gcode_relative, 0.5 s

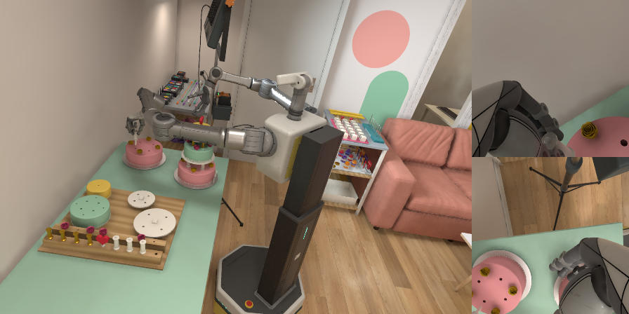R 704 72 339, 7 91 -41, -3 -41 -91, 104, tips 9 -10 133, 25 112 135, 6 113 135, -11 113 131. L 798 381 193, 2 3 -100, -70 -71 -3, 9, tips 16 -36 134, 26 -61 136, 7 -63 135, -11 -47 60. Base. Camera -628 1175 1027, 56 -66 -50, -70 -70 15

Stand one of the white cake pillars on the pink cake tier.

T1 G91 G1 X-0.5 Y0.4 Z0.2
T2 G91 G1 X1.1 Y-0.4 Z-6.2 A0.0 B0.1 C-0.6 S0.0
T2 M100 (thumb) 0.0 1.0 0.0
T2 M100 (index) 0.0 1.0 -0.2
